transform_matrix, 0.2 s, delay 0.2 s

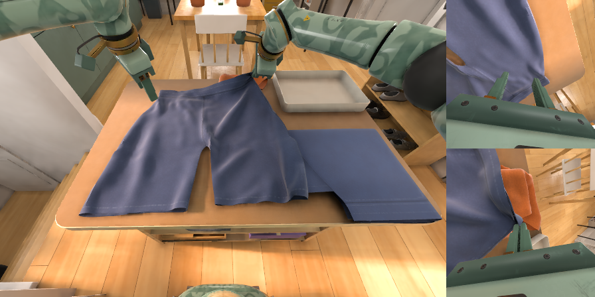R 767 -108 105, 54 11 -84, 84 -3 54, 2. L 616 204 144, 18 0 -98, 76 64 14, 50. Base. Head 0 53. Camera 205 0 424, 61 0 -80, 0 -100 0
right matrix: -0.031 0.842 0.538 0.767 0.993 -0.035 0.112 -0.108 0.113 0.538 -0.835 0.105; gripper: 0.002
left matrix: -0.628 0.757 0.180 0.616 0.770 0.639 0.002 0.204 -0.113 0.139 -0.984 0.144; gripper: 0.050
base: 0.000 0.000 0.000
head: 0.001 0.919

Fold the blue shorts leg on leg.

right matrix: -0.032 0.840 0.541 0.767 0.993 -0.035 0.113 -0.108 0.114 0.541 -0.833 0.106; gripper: 0.003
left matrix: -0.628 0.757 0.182 0.617 0.770 0.639 0.001 0.205 -0.116 0.141 -0.983 0.144
head: 0.001 0.918
